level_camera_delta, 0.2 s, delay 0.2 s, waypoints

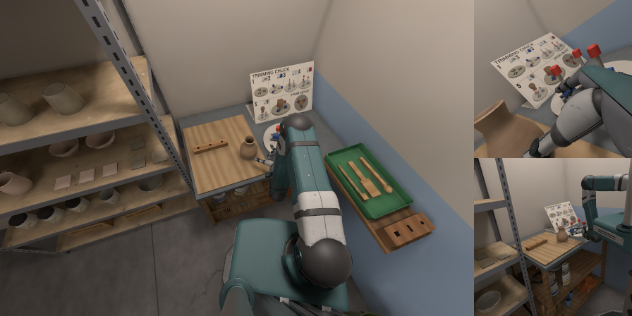R 142 775 513, -60 22 77, 76 -13 64, 72, tips 15 -12 123, 16 106 124, 6 44 74. Camera 869, 0 85 53, 100 0 0

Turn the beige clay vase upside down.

R488514491504498522501t500500500i500500500m499500500
